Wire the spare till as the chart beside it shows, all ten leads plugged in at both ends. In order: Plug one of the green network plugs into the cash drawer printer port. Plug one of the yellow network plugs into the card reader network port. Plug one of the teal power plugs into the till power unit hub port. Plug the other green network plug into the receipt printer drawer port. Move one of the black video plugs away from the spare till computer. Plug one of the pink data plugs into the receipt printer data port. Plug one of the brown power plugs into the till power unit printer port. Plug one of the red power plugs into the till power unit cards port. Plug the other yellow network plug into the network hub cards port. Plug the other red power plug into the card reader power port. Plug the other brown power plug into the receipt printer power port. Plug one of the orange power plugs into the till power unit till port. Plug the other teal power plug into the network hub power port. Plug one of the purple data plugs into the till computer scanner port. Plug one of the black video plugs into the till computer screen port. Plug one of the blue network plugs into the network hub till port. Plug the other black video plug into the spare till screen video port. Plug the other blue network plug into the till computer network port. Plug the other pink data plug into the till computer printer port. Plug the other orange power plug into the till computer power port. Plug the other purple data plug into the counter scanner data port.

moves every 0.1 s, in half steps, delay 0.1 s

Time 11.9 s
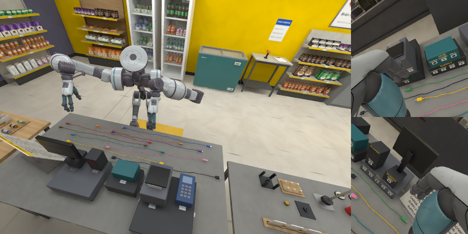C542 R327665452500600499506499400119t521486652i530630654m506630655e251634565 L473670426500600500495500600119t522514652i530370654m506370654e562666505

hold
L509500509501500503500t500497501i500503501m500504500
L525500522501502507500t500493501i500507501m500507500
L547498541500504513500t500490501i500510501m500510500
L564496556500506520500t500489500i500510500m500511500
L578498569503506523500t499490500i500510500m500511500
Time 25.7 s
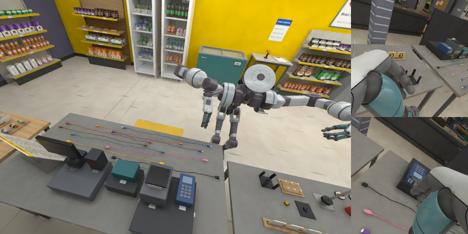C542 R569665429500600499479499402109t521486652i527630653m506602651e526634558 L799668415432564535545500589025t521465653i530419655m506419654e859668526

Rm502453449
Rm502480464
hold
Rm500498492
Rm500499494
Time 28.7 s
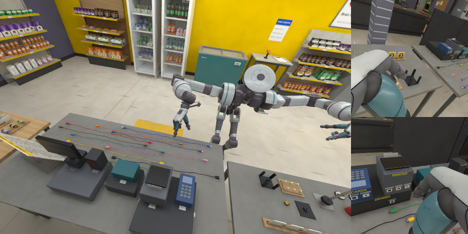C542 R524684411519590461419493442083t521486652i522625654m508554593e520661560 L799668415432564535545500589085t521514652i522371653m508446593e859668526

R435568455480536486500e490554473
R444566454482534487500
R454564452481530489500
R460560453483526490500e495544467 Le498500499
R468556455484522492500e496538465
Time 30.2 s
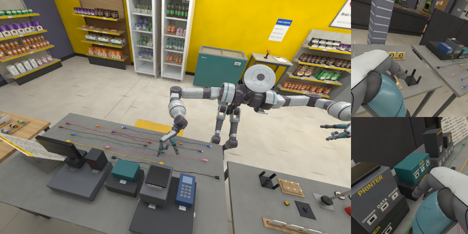C542 R502712385510569429401500486083t521486652i522625654m508554593e517685542 L799668415432564535545500589085t521514652i522371653m508446593e859668526

R500508500t500502501i499498501
R499516497t500505501i499494500
R498520495t500508501i500491500
R499518493t500510501i500491500
R501522494t500511501i500491500
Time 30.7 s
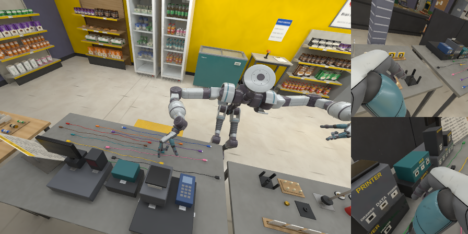C542 R502715384510569429401500486073t521492653i521617654m508554593e517685542 L799668415432564535545500589085t521514652i522371653m508446593e859668526

R501524494t500508499i500490500
R499528493t500505499i500489497
R499530493499500502500t500506499i501489491
R500532491t500509500i502490486
R500530491t500509498i503491484
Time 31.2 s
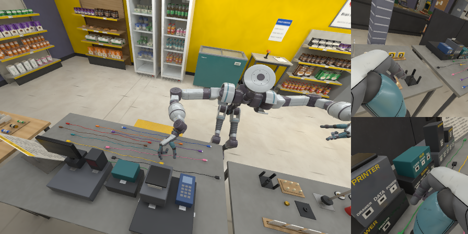C542 R502723382510569429401499486048t522507653i523597645m508554593e518688540 L799668415432564535545500589085t521514652i522371653m508446593e859668526

R500530491t500510492i502492490
R502532492t502511484i502491495
R500530491t502510482i501492499e501504489
R500530491t502509488e501508487
R500528491t500509495e502510492
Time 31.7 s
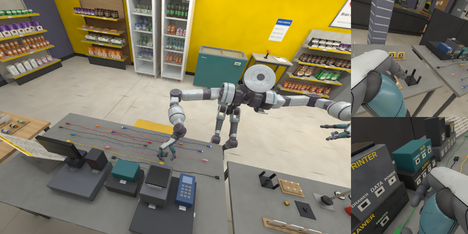C542 R502730380510569429401499486025t524524635i526584635m508554593e518691537 L799668415432564535545500589085t521514652i522371653m508446593e859668526

R502532492t500506500
R500528491t500502501i501494498m500500498
R500530491t500500499i500499500m500501500
R499528493t500503499
R501526494t500505498i500498500m500501500
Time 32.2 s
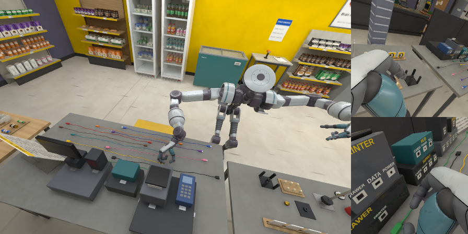C542 R502737378510569429401499486018t524529634i526581634m508554592e518694535 L799668415432564535545500589085t521514652i522371653m508446593e859668526

R501522494t501512496i502490496m500500496
R501518494t500501500i500502500m500499500
R500514496
R499514497m500500502
Rm500500501
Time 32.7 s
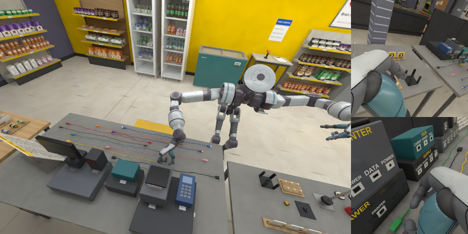C542 R502742376510569429401499486013t524534633i526582635m508554592e519696533 L799668415432564535545500589085t521514652i522371653m508446593e859668526

hold
hold
R507506485t500498500i499502500
R514514469t500496500i499503500
R521522455t500497500
R521522450500502500500e512532450
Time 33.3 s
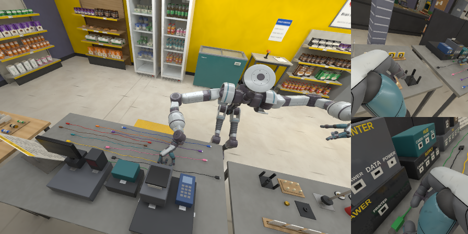C542 R504745373510569429401500486019t524531633i525586635m508554593e520701528 L799668415432564535545500589085t521514652i522371653m508446593e859668526

R522522448e513532447
R520524452500502500500e514532449
R518528462e514530460
R510528474
R505526485
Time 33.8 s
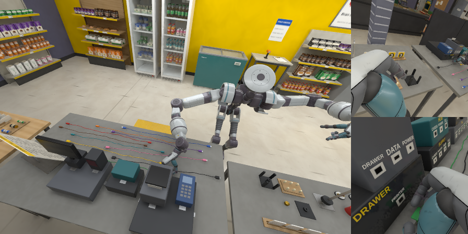C542 R508750362510570429401500487020t524530633i525586635m508554593e523707518 L799668415432564535545500589085t521514652i522371653m508446593e859668526

R503526493
Rm500501501
R503526495m500501502
hold
hold
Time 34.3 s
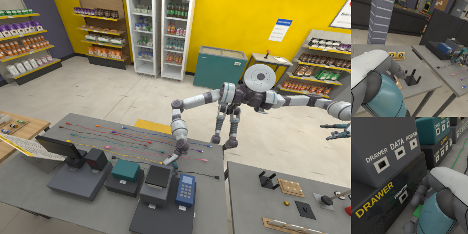C542 R508752360508570429401498487020t524530633i525586635m508554591e524709516 L800668415432564535545500589085t521514652i522371653m508446593e859667526

Rm501500503
R505520494t500503500i500498500m500500502
R504512495t500505500i500495500
R503506497
R502502501499494497500i500495500
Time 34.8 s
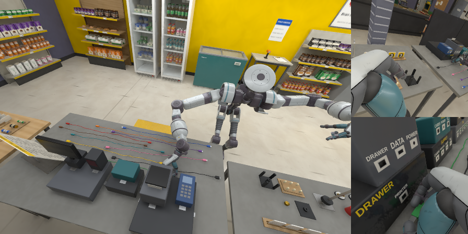C542 R508752360508570429401498487016t524533633i525585635m508554592e524709516 L800668415432564535545500589085t521514652i522371653m508446593e859668526

R499502506499486497500
R496502514499478497500t500501500
R492504518499470497500t500499499i500497499
R490504522501464498500t501509496i502489495m500500497
R487504523501462498500t502518492i504482491m500500496
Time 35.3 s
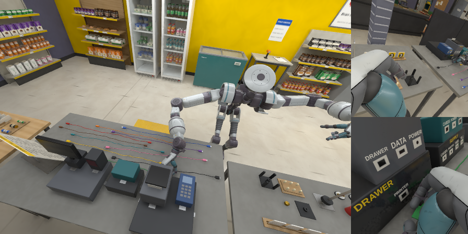C542 R508752362520570431404499471013t524534633i526581635m508554592e522706521 L800668415432564535545500589085t521514652i522371653m508446593e859668526

R487504523499460497500i503483492m500500496
R488504521499460497500t501513495i501491497m500500496
R490502517499462497500t500501501i499503503m501500496
R489504515501466498500t498488506i497517508m500500503
R491504511500468500500t498487505i496519508m500502504
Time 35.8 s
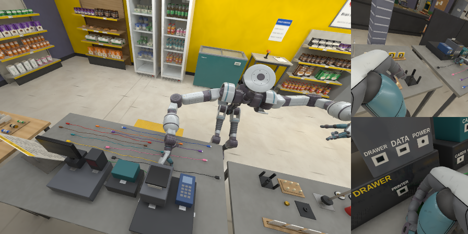C542 R507752367542570442419500441000t526549629i528567629m509554586e519698527 L800668415432564535545500589085t521514652i522371653m508446593e859668526

R494504508500478500500i497519507m500500506e498492495
Ri497514505m500500504
Ri497511504
R498512499
R498504499500500500500
Ri498506503
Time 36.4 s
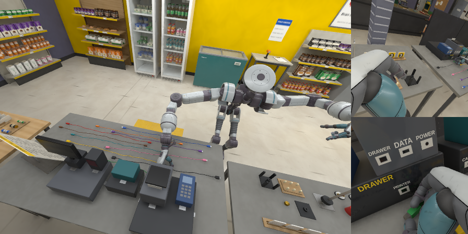C542 R506751369548570447427499432012t524536633i526584635m509555593e519696527 L800668415432564535545500589085t521514652i522371653m508446593e859668526

Ri498504503
Ri499502502
Ri499500502
R500498500i499499502
R500480500
R503458508i500498500
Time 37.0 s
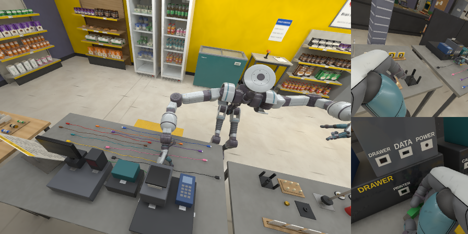C542 R506750369548570447427498432013t524536633i525585637m509555593e519696527 L799668415432564535545500589085t521514652i522371653m508446593e859668526

R504438524i500496498
R509430544i501496497
R512424560
R514424570
R514426575
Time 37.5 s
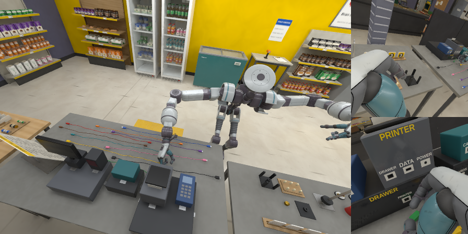C542 R508736376548570447427498432011t524536633i526581636m509555593e518689536 L799668415432564535545500589085t521514652i522371653m508446593e859668526

R514430570
R513436563
R512448550
R507462536
R505476522
